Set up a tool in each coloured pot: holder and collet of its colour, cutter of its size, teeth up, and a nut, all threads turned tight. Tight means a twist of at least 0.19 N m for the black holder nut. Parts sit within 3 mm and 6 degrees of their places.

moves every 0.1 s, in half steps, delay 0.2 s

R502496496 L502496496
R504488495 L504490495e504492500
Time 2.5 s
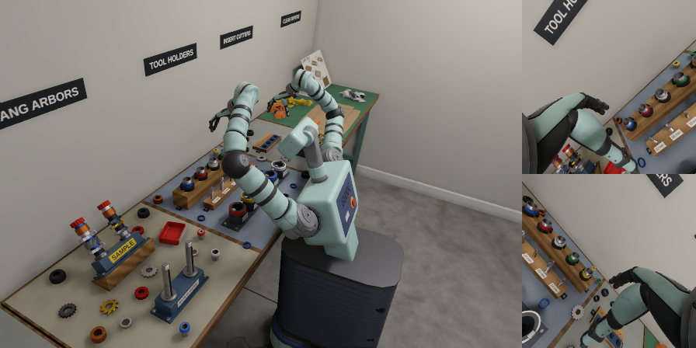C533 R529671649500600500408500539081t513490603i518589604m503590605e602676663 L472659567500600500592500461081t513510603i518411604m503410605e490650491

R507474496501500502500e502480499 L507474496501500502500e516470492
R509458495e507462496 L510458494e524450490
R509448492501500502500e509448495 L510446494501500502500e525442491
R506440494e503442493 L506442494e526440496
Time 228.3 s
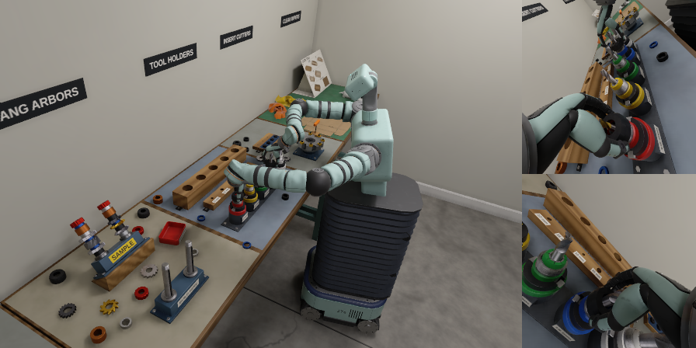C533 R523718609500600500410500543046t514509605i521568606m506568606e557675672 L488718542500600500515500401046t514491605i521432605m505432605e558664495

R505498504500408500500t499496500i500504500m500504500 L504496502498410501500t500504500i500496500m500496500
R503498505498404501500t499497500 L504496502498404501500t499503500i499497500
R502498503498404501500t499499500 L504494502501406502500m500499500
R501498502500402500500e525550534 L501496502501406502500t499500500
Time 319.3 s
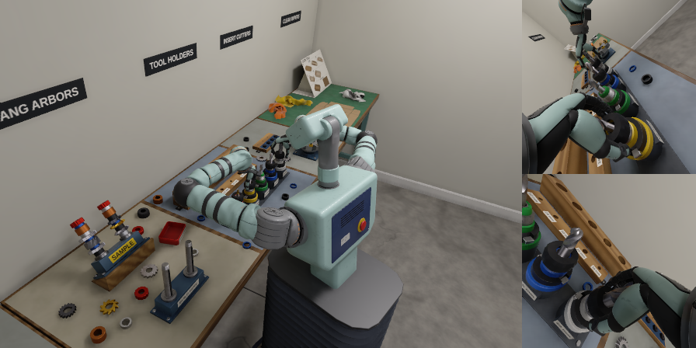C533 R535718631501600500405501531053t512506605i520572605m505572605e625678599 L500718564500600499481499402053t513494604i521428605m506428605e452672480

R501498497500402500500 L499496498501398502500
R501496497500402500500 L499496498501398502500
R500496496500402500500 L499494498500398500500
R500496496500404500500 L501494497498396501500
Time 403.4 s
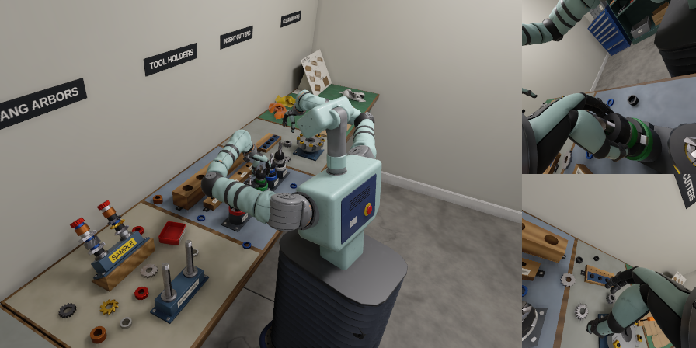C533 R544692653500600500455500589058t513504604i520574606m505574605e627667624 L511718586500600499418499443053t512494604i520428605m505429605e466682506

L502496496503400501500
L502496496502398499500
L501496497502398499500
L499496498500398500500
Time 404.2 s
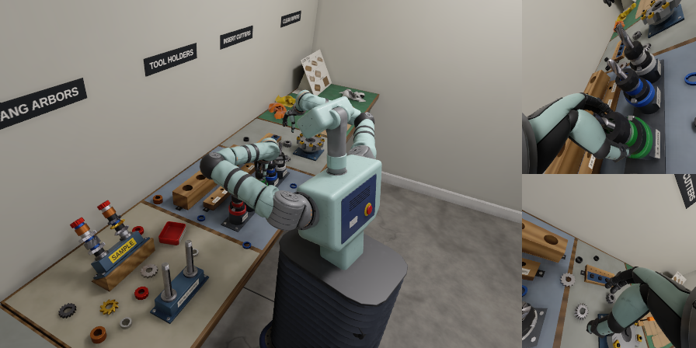C533 R544692653500600500455500589058t513504604i520574606m505574605e627667624 L512718586501600500555499416054t513494604i520428605m505428605e474659515

L501496497498404501500
L501494497499440503500
hold
hold
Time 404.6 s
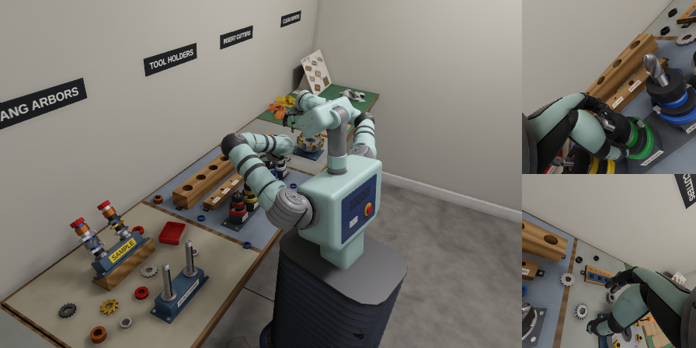C533 R544692653500600500455500589058t513504604i520574606m505574605e627667624 L512718586500600500596500473054t513494604i520428605m505428605e490649525

hold
hold
hold
Lt500494500i500504500m500505500
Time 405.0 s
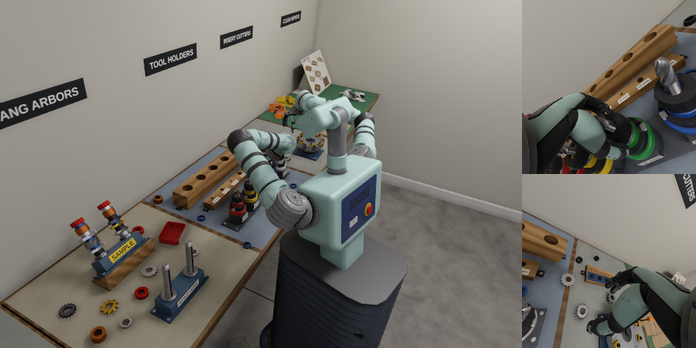C533 R544692653500600500455500589058t513504604i520574606m505574605e627667624 L511718586500600500597500476054t513494604i520428605m505428605e490648526

L501498497502504499500
L500498496502508499500i500504500m500505500
L500496496500514500500t500495500i500505500m501500500
L501496497500526500500t500497500i500501500m500501500
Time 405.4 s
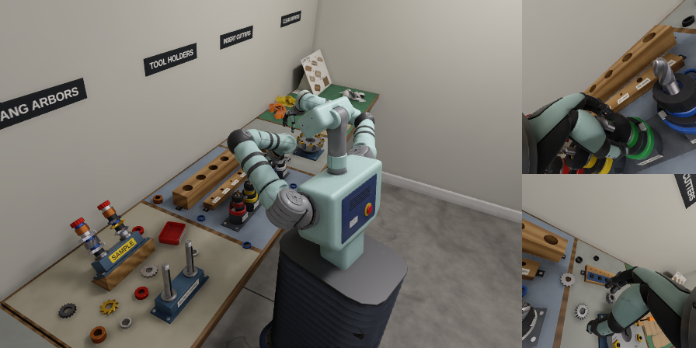C533 R544692653500600500455500589058t513504604i520574606m505574605e627667624 L512718586500600500597500475047t513490605i520430605m505431605e490649525

L501496497500540500500t500490499i500505500m500505499
L501498497500564500500t501482497i499509499m500510498
L501498497500588500500t501480496i499511498m500511497
L500498496499598498500t501479496i499512498m500512497
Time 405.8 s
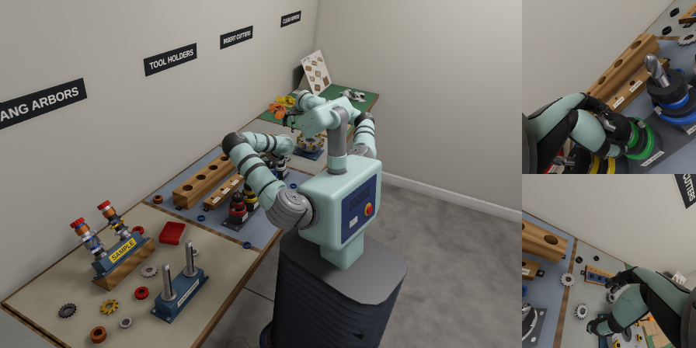C533 R544692653500600500455500589058t513504604i520574606m505574605e627667624 L512718586500600500590500457045t513489605i520431606m505431605e485651523

L500498496499598498500
L502498496502598499500
L502498496502600499500
L502498496500600500500
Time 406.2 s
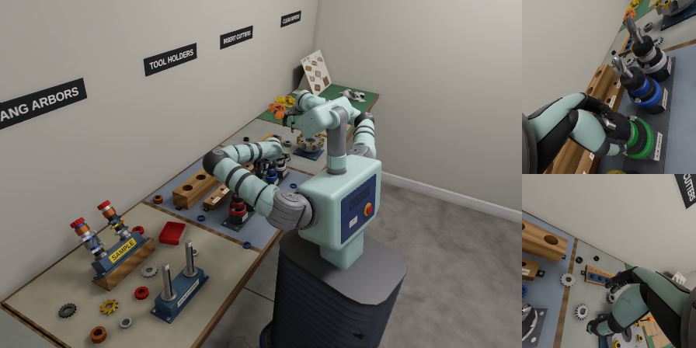C533 R544692653500600500455500589058t513504604i520574606m505574605e627667624 L511718586500600499532499405042t513487604i520432605m505433605e467667507

L502498496500600500500
L502496496499598498500e501550497
L501496497499598498500
L501498497502600499500
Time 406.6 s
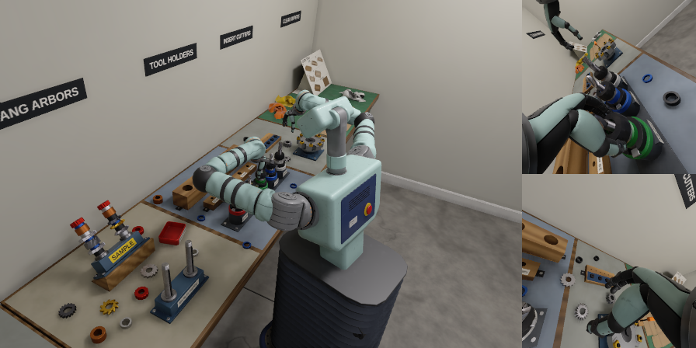C533 R544692653500600500455500589058t513504604i520574606m505574605e627667624 L511718586499600499458499409042t512487604i520432605m505433605e463677503

L502496496502600499500
L502496496500600500500
L502496496500600500500
L502496496500600500500t503479496
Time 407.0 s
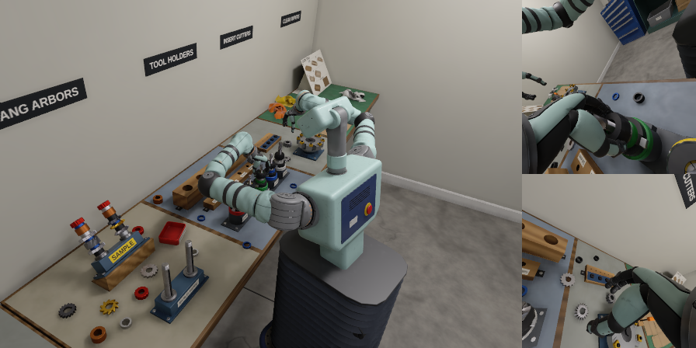C533 R544692653500600500455500589058t513504604i520574606m505574605e627667624 L511718586500600499407500462042t512488604i520433605m505433605e471683512

L502496496501592502500
L503496493501556502500
L501496494501520502500
hold
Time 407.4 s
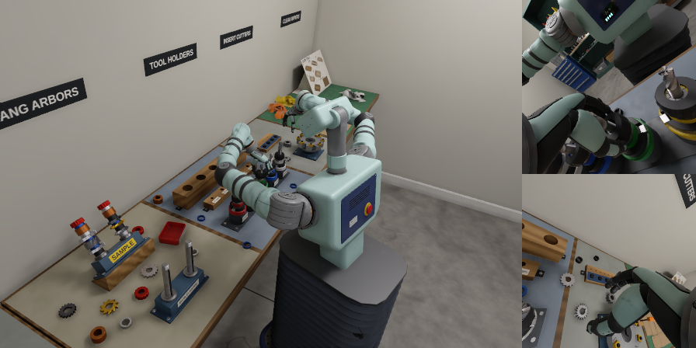C533 R544692653500600500455500589058t513504604i520574606m505574605e627667624 L511718586501600500405501530042t513488605i520433605m505434605e483680524

hold
L501496494t501483497i500507499m500507498
L501496494498494501500t501494500i500502500m500503500
L501496494498482501500t500501500i500499500m500499500
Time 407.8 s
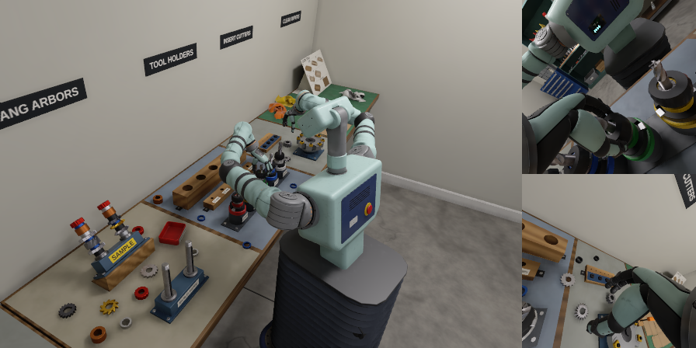C533 R544692653500600500455500589058t513504604i520574606m505574605e627667624 L511718586501600500406501534042t513488605i520433605m505434605e483680525

L501496494501468502500i500498500
L500498496501438502500t501501500i500498500m500498500
L500498496500412500500t501501500i500497500m500497500
L499496494500400500500t501503500i500496500m500495500
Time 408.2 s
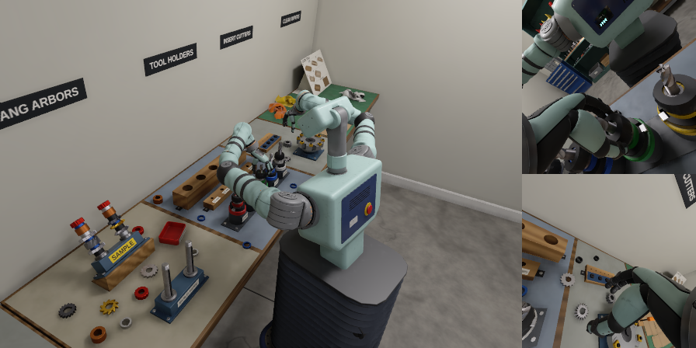C533 R544692653500600500455500589058t513504604i520574606m505574605e627667624 L512718586500600500402500521046t512491605i520432605m505433605e480681522

L500496496502398499500i500497500
L501498497502398499500m500498500
L501498497502398499500t500501500
L501496497502398499500
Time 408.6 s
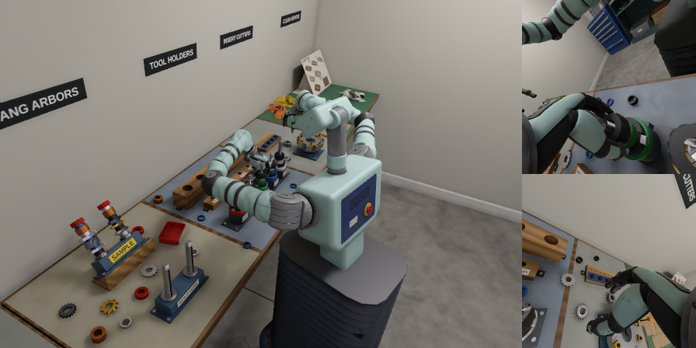C533 R544692653500600500455500589058t513504604i520574606m505574605e627667624 L511718586499600499417499443053t513494605i520428605m505428605e466682505

L501496497500398500500t500499500
L501496497500398500500
L501496497502398499500
L501496497502398499500
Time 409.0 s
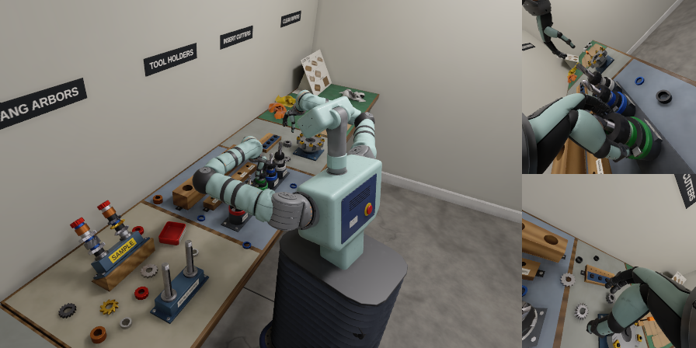C533 R544692653500600500455500589058t513504604i520574606m505574605e627667624 L511718586499600499481499402054t513494605i520428605m505428605e464670504

L502496499500398500500m501500500
L500496500501398502500
L501496497501398502500
L501496497498396501500
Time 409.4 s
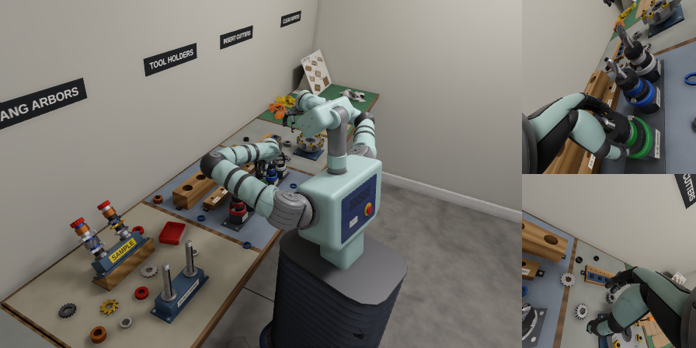C533 R544692653500600500455500589058t513504604i520574606m505574605e627667624 L512718586501600500555499416053t513494605i520428605m505428605e474659515

L501494497498404501500
L501494497499440503500
hold
L500498496500496500500
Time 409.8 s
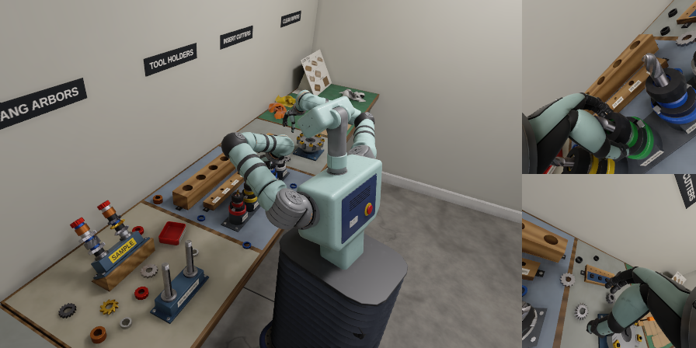C533 R544692653500600500455500589058t513504604i520574606m505574605e627667624 L511718586500600500595500468053t513494605i520428605m506428605e488649524

hold
hold
L502496496500502500500t500498500i500503500m500503500
L501496497499506498500t500496500i500505500m500505500
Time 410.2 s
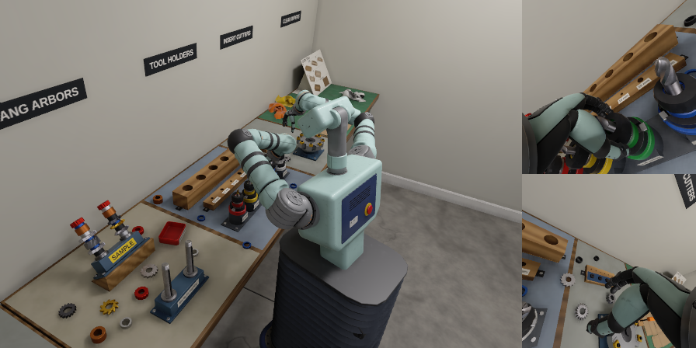C533 R544692653500600500455500589058t513504604i520574606m505574605e627667624 L511718586500600500597501477053t513494605i520428605m506428605e491648526

L501496497499510498500t500496500i500505500
L501498497500514500500t500496500i500505500m500505500
L501498497500524500500t500496500i500500501m499500500
L501496497500540500500t499500500i500501500
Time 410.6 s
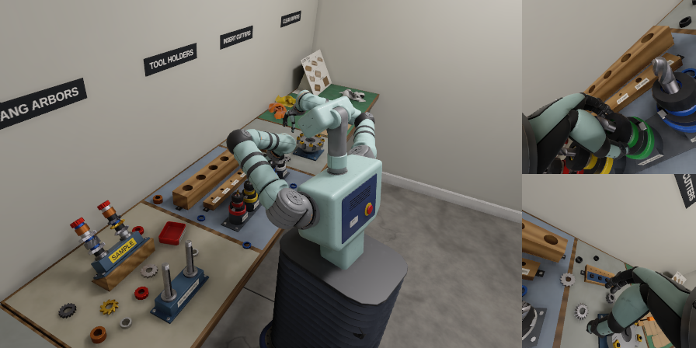C533 R544692653500600500455500589058t513504604i520574606m505574605e627667624 L511718586500600500596500472046t513491605i520432605m506432605e489649525

L502498496500564500500t500493499i500504499m500504499
L502498496502588499500t500485498i499509499m500509498
L500498496502598499500t501479496i499511498m500511497
L500498496502598499500t501481497i499511499m500511498
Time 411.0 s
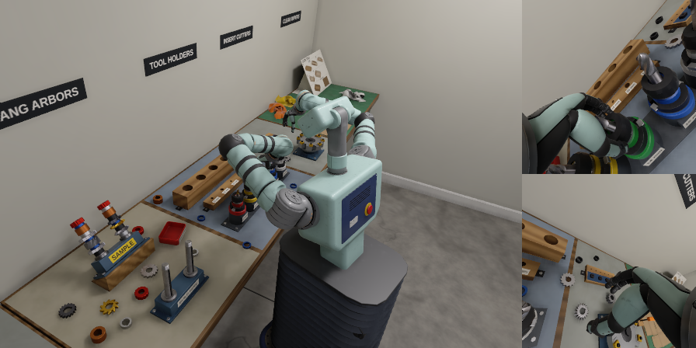C533 R544692653500600500455500589058t513504604i520574606m505574605e627667624 L512718586500600499583500444046t513489605i520431605m505431605e481653520

L500498496500598500500t500480496i499512499m500512498
L500498496500600500500
L501498497499600498500
L501498497499598498500i499512498
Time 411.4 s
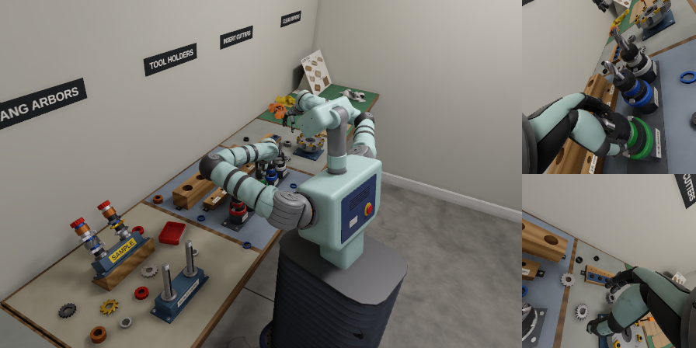C533 R544692653500600500455500589058t513504604i520574606m505574605e627667624 L512718586500600500523500403042t514487604i520433605m505432605e467667508

L500498496501598497500
L501498497501600497500
L501498497499600498500
L501496497500600500500
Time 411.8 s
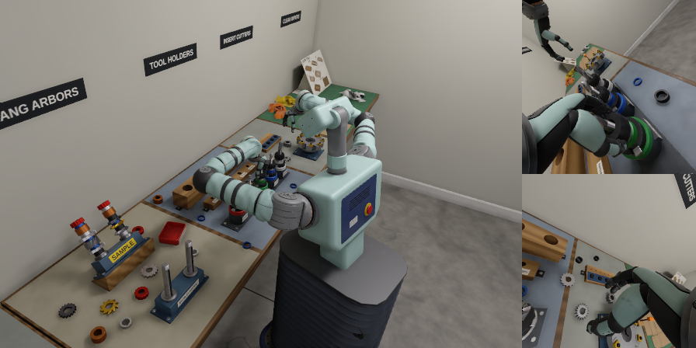C533 R544692653500600500455500589058t513504604i520574606m505574605e627667624 L511718586500600500442499419042t513487604i520433605m505433605e464678503

L501496497502600499500
L502496496502598499500
L502496496501598502500
L502496496501592502500
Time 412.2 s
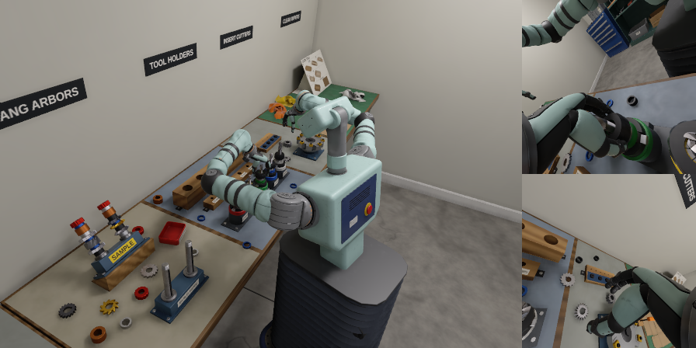C533 R544692653500600500455500589058t513504604i520574606m505574605e627667624 L511718586501600500402501481042t513488604i521434605m505433605e473682515

L502496496501558502500
hold
hold
Li498509499
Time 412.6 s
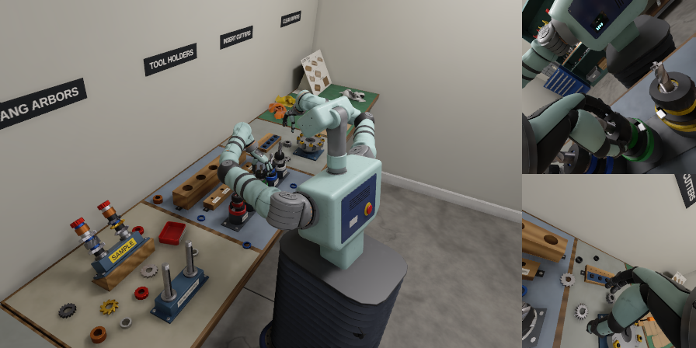C533 R544692653500600500455500589058t513504604i520574606m505574605e627667624 L511718586501600500406501534042t513489604i521434605m505434605e482679524

Lt501483497i499507499m500507498
Lt500494500i500502500m500503500e506508506
L501496497500496500500t500501500i501500500m500499500
L501496497500484500500t500501500i500499500m500499500
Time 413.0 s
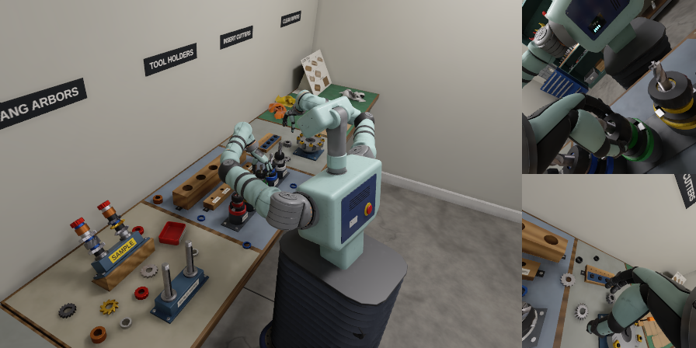C533 R544692653500600500455500589058t513504604i520574606m505574605e627667624 L511718586500600500406500534042t513489604i520434605m505434605e483679524

L501498497500468500500t500501500i500498500m500498500
L500498496500438500500t500502500i500497500m500498500
L500498496500412500500t500504500i500495500m500495500
L500496496500400500500t500503500i499496500m500496500
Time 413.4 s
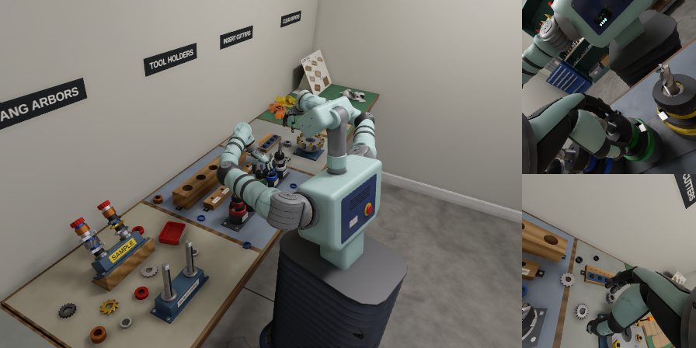C533 R544692653500600500455500589058t513504604i520574606m505574605e627667624 L512718586500600500401500515047t513492605i521432605m505432606e477682519

L500496496500398500500t500501500
L500498496502398499500m501499500
L501498497502398499500
L501496497502400499500
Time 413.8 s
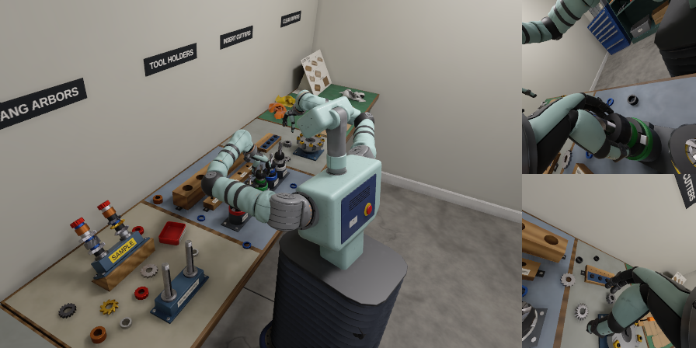C533 R544692653500600500455500589058t513504604i520574606m505574605e627667624 L511718586499600499418499443054t513494605i520428605m505428606e466682505

L501496497502400499500
L501496497500398500500
L501496497500398500500
L502496499502398499500
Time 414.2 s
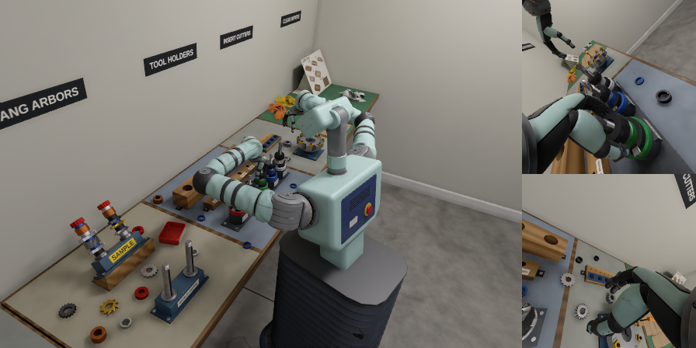C533 R544692653500600500455500589058t513504604i520574606m505574605e627667624 L511718586500600499481499402054t513494605i520428605m506428606e464671504

L502496499500398500500
L499496498501398502500
L499496498499398503500
L499496498498398501500
